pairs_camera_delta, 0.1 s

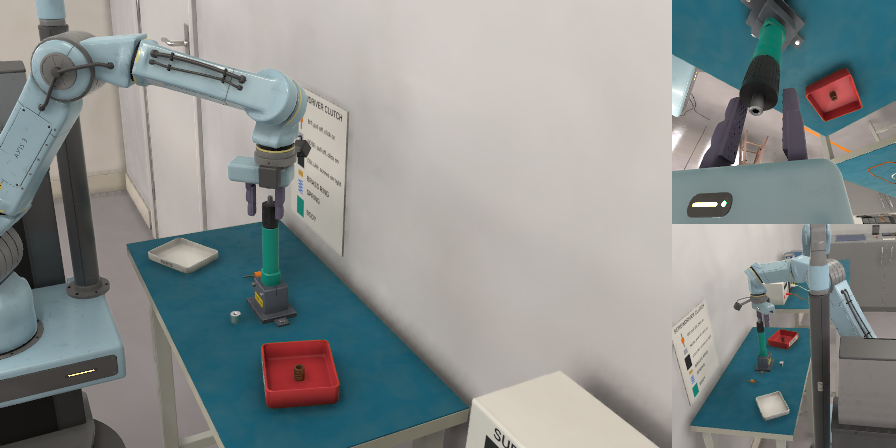R -102 -22 1167, -3 90 44, 97 13 -19, 37. Base. Camera 669, 3 -91 -41

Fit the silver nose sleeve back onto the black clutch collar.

position x=-13 y=+19 z=-21 rotation rx=+8.5 ry=+8.2 rz=+0.8 | base forward=+0 left=+0 turn_left=+0.0
